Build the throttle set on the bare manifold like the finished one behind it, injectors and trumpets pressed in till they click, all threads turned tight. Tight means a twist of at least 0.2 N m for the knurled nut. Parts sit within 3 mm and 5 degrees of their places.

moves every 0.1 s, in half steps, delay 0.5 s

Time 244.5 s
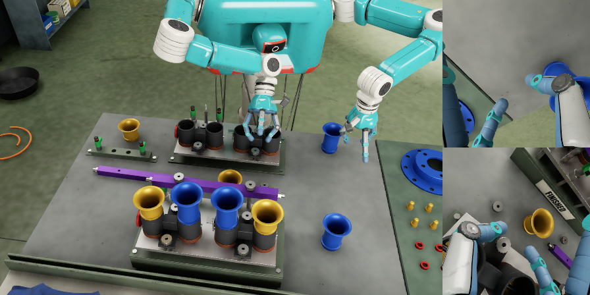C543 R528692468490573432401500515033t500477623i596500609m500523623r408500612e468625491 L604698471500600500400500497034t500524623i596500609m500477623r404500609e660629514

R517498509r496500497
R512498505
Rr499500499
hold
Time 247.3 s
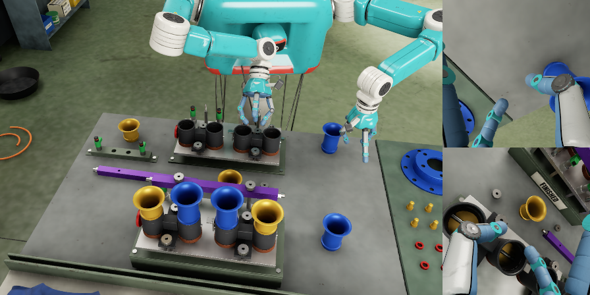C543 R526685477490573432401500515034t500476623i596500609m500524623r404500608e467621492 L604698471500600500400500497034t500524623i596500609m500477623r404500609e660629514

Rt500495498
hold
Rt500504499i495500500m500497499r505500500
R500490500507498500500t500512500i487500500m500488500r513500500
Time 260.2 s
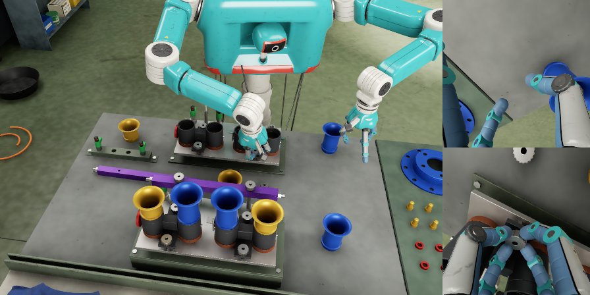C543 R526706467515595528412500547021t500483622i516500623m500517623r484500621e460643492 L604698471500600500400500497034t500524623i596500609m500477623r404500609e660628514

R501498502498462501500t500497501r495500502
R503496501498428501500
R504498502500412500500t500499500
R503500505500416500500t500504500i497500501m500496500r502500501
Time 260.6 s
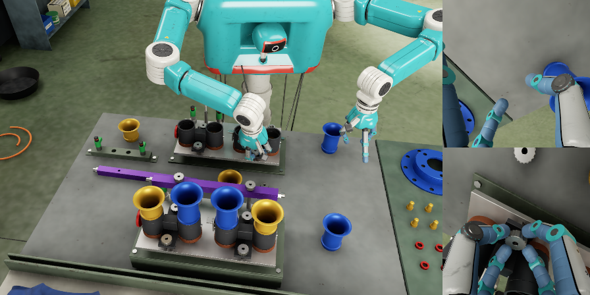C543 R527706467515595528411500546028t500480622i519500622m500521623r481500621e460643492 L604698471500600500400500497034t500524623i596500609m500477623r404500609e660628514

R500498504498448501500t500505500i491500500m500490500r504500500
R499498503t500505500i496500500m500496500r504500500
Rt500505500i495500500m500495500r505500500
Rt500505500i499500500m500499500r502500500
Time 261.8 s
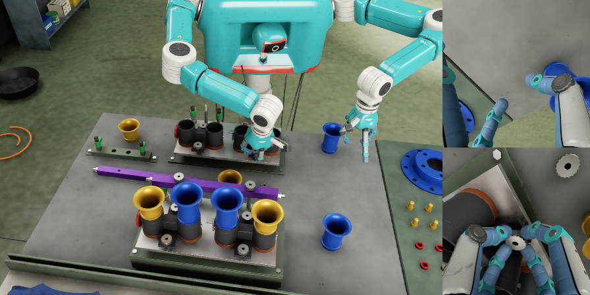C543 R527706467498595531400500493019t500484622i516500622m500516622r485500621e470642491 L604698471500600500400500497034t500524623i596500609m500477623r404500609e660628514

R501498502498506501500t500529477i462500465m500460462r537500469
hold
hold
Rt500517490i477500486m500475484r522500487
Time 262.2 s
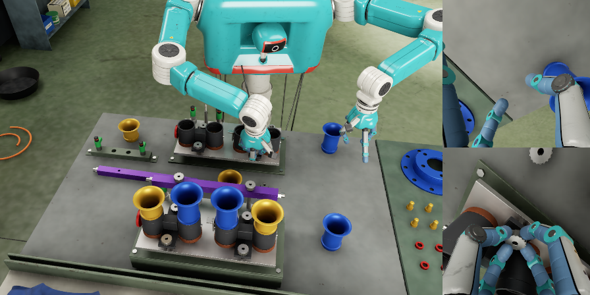C543 R527706467509595530404500529019t500484622i515500621m500516622r485500621e463643491 L604698471500600500400500497034t500524623i596500609m500477623r404500609e660628514

Rt500500501i499500500m500499500r501500500
Rt500499500i501500500m500501500r499500500
R501498502498500501500t500498500i502500500m500502500r497500500
Rt500497499i503500499m500503499r496500500
Rt500495499i505500500m500505499r493500501
Rt500495500i506500501m500506500r491500502
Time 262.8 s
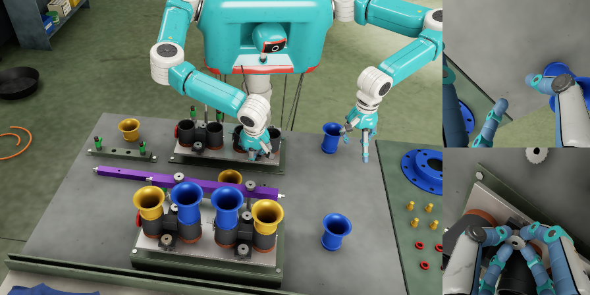C543 R527706467510595530405500531021t500483623i516500622m500517623r484500621e463643491 L604698471500600500400500497034t500524623i596500609m500477623r404500609e660628514

R499498503500494500500m500504500r491500502
R501498502500470500500m500502501r495500502
R502498503500446500500r495500502
R502498503498436501500r495500502
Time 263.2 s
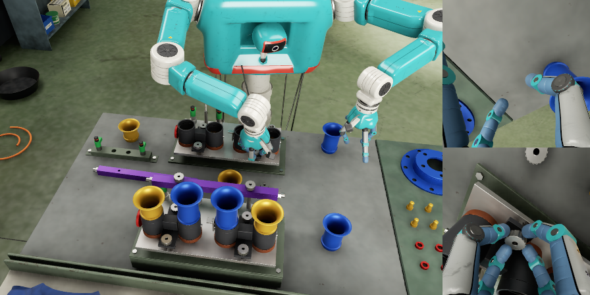C543 R527706467509595530405500531028t500479622i519500622m500521622r481500621e463643491 L604698471500600500400500497034t500524623i596500609m500477623r404500609e660628514

R502500503498436501500t500503501i497500501m500496500r500500502
R500500504500460500500t500509501i496500501m500494500r509500501
Rt500504500i495500500
Rt500506500i494500500m500494500r506500500
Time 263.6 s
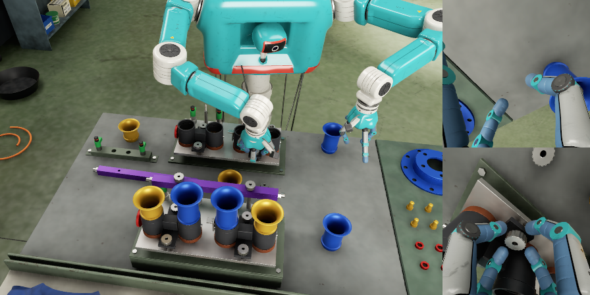C543 R527706466503595531401500510035t500476623i524500623m500525623r476500622e467643491 L604698471500600500400500497034t500524623i596500609m500477623r404500609e660628514

Rt500502500r503500499
Rt500511495i485500493m500486493r516500492
R498498501498506501500t500518489i475500484m500476485r527500483
R498498501500528500500t500518489i475500484m500476485r527500483
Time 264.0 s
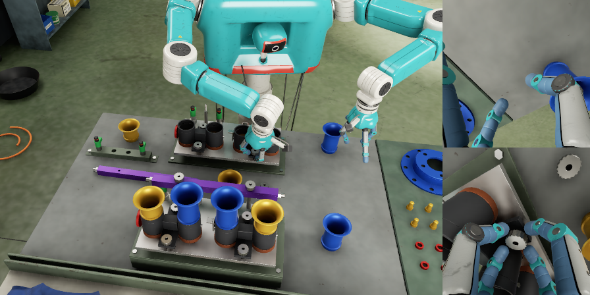C543 R527706467494595531402500480025t500482624i521500624m500520623r481500624e472642491 L604698471500600500400500497034t500524623i596500609m500477623r404500609e660628514

R497496499500546500500t500517490i477500486
R498496501500542500500t500520488i474500483m500473482r530500480
R498496501500530500500t500523485i470500478m500469478r534500475
R500496500500518500500t500525483i468500476m500468476r536500473
R500496500500510500500
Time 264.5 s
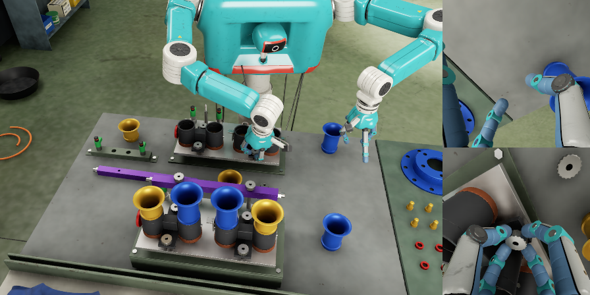C543 R527706467495595530401500485020t500484623i517500623m500517623r482500623e470643491 L604698471500600500400500497034t500524623i596500609m500477623r404500609e660628514

R500494500500506500500r536500472
Ri468500476m499467475
Rm499467475
Rm499467475
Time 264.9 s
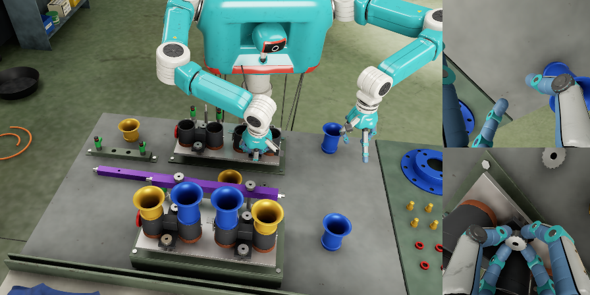C543 R527706467504595531401500511019t500484623i516500622m500517622r483500623e466643491 L604698471500600500400500497034t500524623i596500609m500477623r404500609e660628514

Rt500520488i474500484m499473483r530500481
Rt500507497i490500496m500490496r511500495
Rt500499500i501500500m500501500r499500500
Rt500498500i502500500m500502500r498500500
R501496502500500500500t500497499i503500499m500503499r498500499
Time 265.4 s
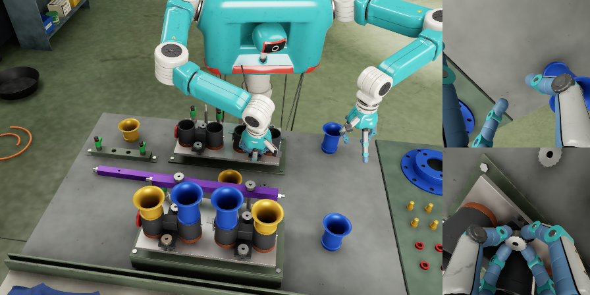C543 R527706467505595531401500514020t500484623i517500622m500517623r482500623e466643491 L604698471500600500400500497034t500524623i596500609m500477623r404500609e660628514

R499498503t500496499i504500499m500503499r497500499
Rt500495500i505500500m500505500r495500499
R499498503500498500500i504500501r494500500
R501498502500492500500t500497501
R502498503500462500500i502500501r494500501
R503498505498436501500t500504500i497500500m500497500r500500501
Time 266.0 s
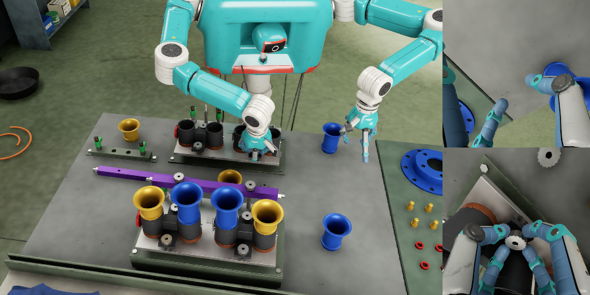C543 R527706467505595531401500514027t500480622i520500622m500520622r479500623e466643491 L604698471500600500400500497034t500524623i596500609m500477623r404500609e660628514

R503498505498452501500t500505500m500491501r508500501
Rt500505500i496500501r509500501
Rt500505500i496500500m500495500r505500500
Rt500505500i495500500m500499499r501500499
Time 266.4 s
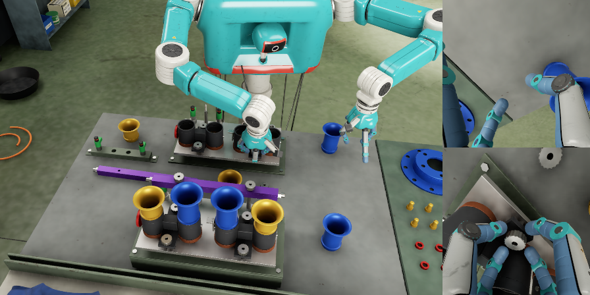C543 R527706466501595531400501501035t500476623i524500623m500524623r476500622e468643491 L604698471500600500400500497034t500524623i596500609m500477623r404500609e660628514

Rt500501500i498500500m500497499r504500499
R500498500500506500500t500511494i484500492m500480490r520500490
R498498501500526500500t500519488i473500483m500469481r531500481
R498498501500546500500m500470481
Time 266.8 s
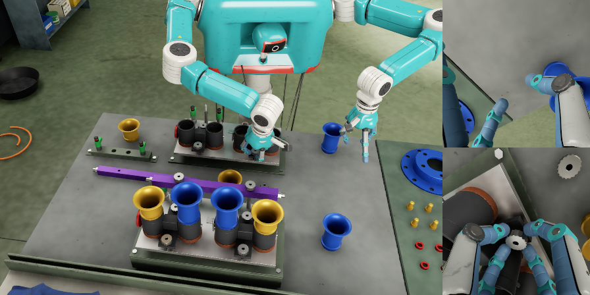C543 R527706467494595530402500480024t500481623i520500623m500518624r481500624e472642491 L604698471500600500400500497034t500524623i596500609m500477623r404500609e660628514

R498498501500544500500t500520488i473500482m500469479r532500479
R498498501500530500500t500522485i470500479m500466475r534500475
R500498500500518500500t500523484i469500478m500465473r536500473
R500498500500510500500m500465474r535500474
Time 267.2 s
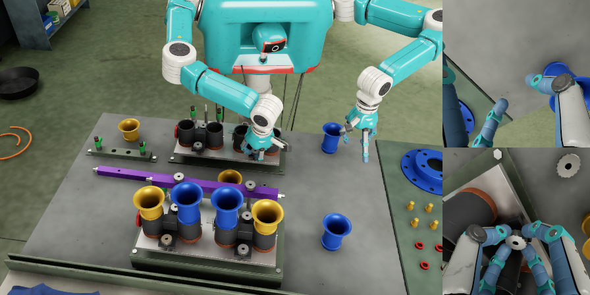C543 R527706467497595531401500489020t500483623i517500622m500517623r483500623e470642491 L604698471500600500400500497034t500524623i596500609m500477623r404500609e660628514

Rt500524484i469500477m500464472r532500477
Rt500525483i468500476m500463471r533500476
Rt500526482i467500475m500463470r533500475
R501500502
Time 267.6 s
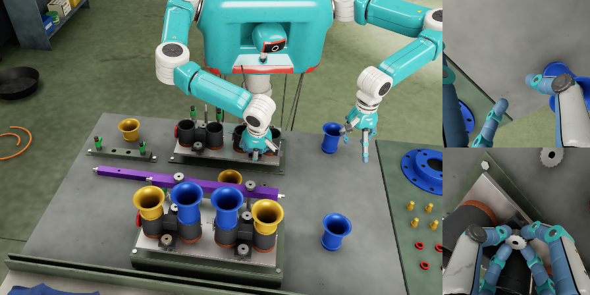C543 R527705467504595531401500512019t500484622i516500622m500516623r486500621e467643491 L604698471500600500400500497034t500524623i596500609m500477623r404500609e660628514

Rt500520488i474500484m500470480r526500483
Rt500507497i490500496m500488495r510500496
Rt500499500i501500500m500501500r499500500
Rt500498500i502500500m500502500r498500500
Rt500497499i503500499m500503499r496500500
Rt500496499i504500499m500503499r495500500
R501500502500498500500t500495500i506500500m500507499r491500501
Ri505500501m500505500r489500502
R499498503498492501500r490500503
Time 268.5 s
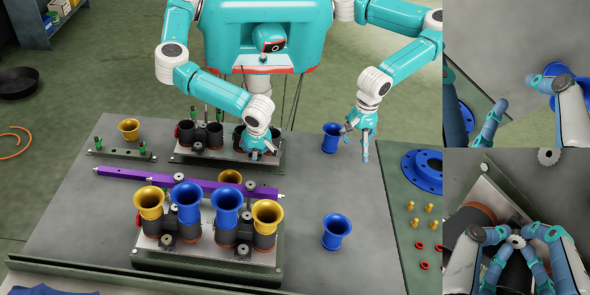C543 R527705467504595531401500514023t500482623i517500622m500518624r485500622e466643491 L604698471500600500400500497034t500524623i596500609m500477623r404500609e660628514

R502496503498462501500i502500501
R503498505500436500500t500503500i498500501m500496500r499500502
R503498505500452500500t500509500i491500501m500490500r508500501
Rt500509497i487500495m500487495r513500495
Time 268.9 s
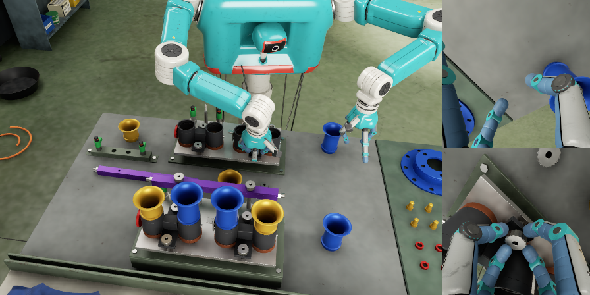C543 R527706467504595531401500513032t500477623i522500622m500523623r480500621e467643491 L604698471500600500400500497034t500524623i596500609m500477623r404500609e660628514

Rt500521488i469500481m500469481r532500480
Rt500529478i461500465m500460464r540500464
Ri462500468m500461467r539500467
R500498500500504500500t500529478i462500466m500460464
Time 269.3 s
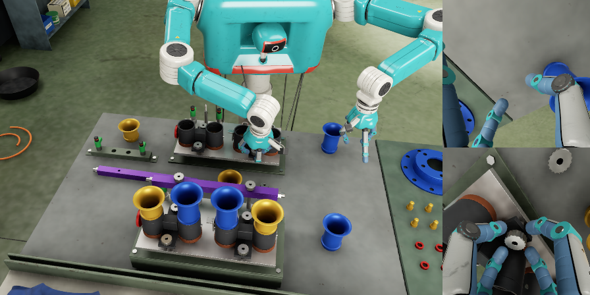C543 R527706467495595531401500484032t500478623i523500623m500523623r477500623e472642491 L604698471500600500400500497034t500524623i596500609m500477623r404500609e660628514

R498498501500526500500t500531475i460500462m500459459r538500465
R498498501497546499500
R498498501497542499500m500460460
R500498500500530500500
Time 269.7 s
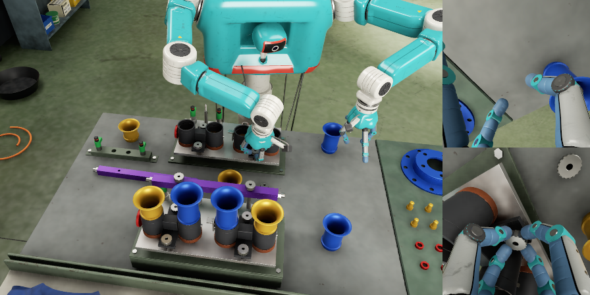C543 R527706467494595531402500481019t500484621i516500621m500517621r485500620e472642491 L604698471500600500400500497034t500524623i596500609m500477623r404500609e660628514

R501498502498520501500
R501496502497512499500
hold
hold
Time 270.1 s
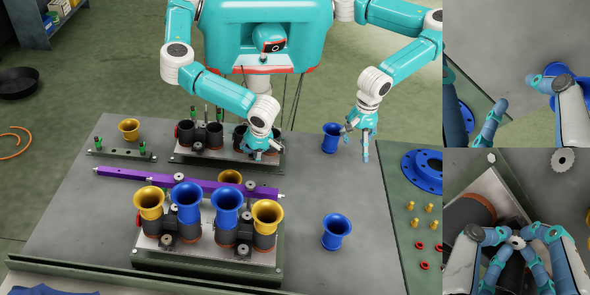C543 R527706467501595531400500502019t500484621i516500621m500516621r485500620e468643491 L604698471500600500400500497034t500524623i596500609m500477623r404500609e660628514

Rt500518489i476500485m500475484r523500486
Rt500499500i499500500m500499500r501500500
Rt500499500i501500500m500501500r499500500
Rt500498500i502500500m500502500r497500500
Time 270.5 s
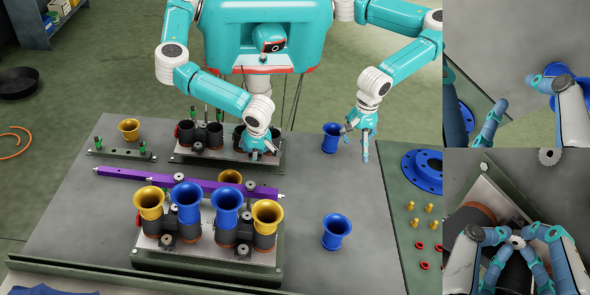C543 R527706467505595531401500513019t500484621i516500621m500516621r485500620e466643491 L604698471500600500400500497034t500524623i596500609m500477623r404500609e660628514

R501498502t500497499i503500499m500502499r496500500
Rt500496500i503500500m500502499r495500501
Rt500498500m500502499
hold
Ri501500500m500502500r499500500
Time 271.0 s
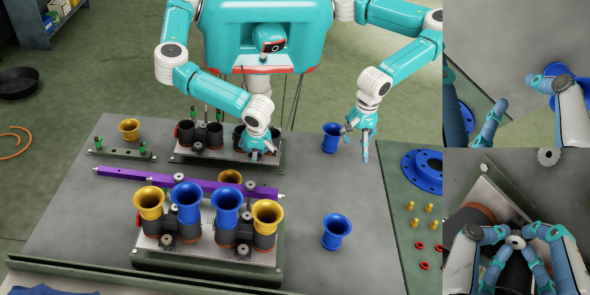C543 R527706467505595531401501514024t500481622i518500622m500519622r484500620e466643491 L604698471500600500400500497034t500524623i596500609m500477623r404500609e660628514

Rt500499500i502500500m500502500r499500500
hold
Rr498500500
Rm500501501r498500501
hold
